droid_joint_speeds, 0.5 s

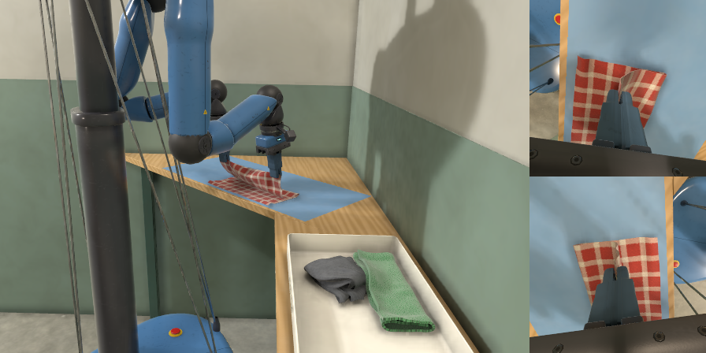R joints -30 -10 120 -2 -102 -81, 357 -65 886, 14 4 -99, -93 -34 -15, 2. L joints -20 -28 133 -5 -98 -51, 278 166 884, 14 5 -99, 93 34 15, 2. Torso joints 730. Base. Camera -202 -1193 1241, 40 87 -28, 91 -42 2

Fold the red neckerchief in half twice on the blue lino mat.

[-0.07, -0.25, -0.11, -0.03, 0.43, 0.07, 0.94, -0.29, -0.19, -0.20, -0.09, 0.43, 0.34, 0.94, 0.000, 0.000, 0.000, 0.000]
